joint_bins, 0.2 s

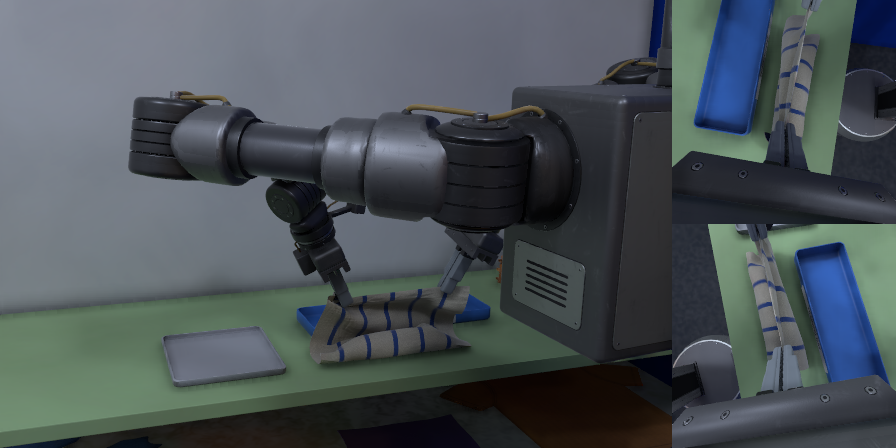R joints 99 13 -108 110 -49 -10 99, 497 20 112, 19 40 -89, 98 -11 16, 2. L joints 94 47 -103 110 -54 7 55, 519 205 107, 9 -44 -89, -98 11 -16, 2. Torso joints 703. Base. Camera -603 712 524, 89 -39 -23, -40 -92 1

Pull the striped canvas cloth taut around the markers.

124 123 126 145 124 104 142 0 121 139 128 149 134 110 130 12 128 128 128 128
